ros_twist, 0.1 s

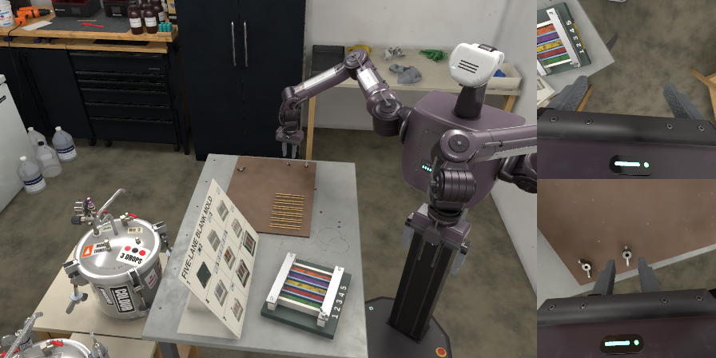R 28 -668 69, 0 0 -100, 30 -95 0, 32. L 511 122 404, 0 0 -100, 0 100 0, 110. Base. Camera 1259 277 1162, -59 -51 -62, -65 76 -1

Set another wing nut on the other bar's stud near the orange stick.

right_twist: {linear: {x: 0.000, y: -0.008, z: 0.000}, angular: {x: 0.05, y: 0.01, z: 0.04}}
right_gripper: {position: 0.032}
left_twist: {linear: {x: 0.000, y: 0.000, z: 0.000}, angular: {x: 0.00, y: 0.00, z: 0.00}}
left_gripper: {position: 0.110}
cmd_vel: {linear: {x: 0.000, y: 0.000}, angular: {z: 0.00}}
